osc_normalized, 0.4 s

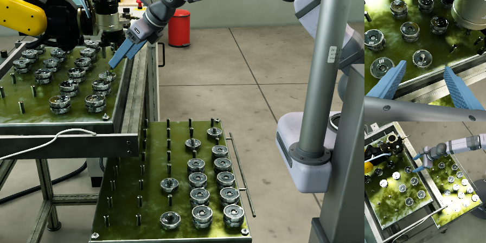R 377 594 1028, 31 58 -75, 88 -48 -1, 79. Camera -817 461 1452, 88 -4 -47, -4 -100 0

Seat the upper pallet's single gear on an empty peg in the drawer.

[0.041, 0.114, -0.074, 0.011, -0.018, 0.023, -0.23]
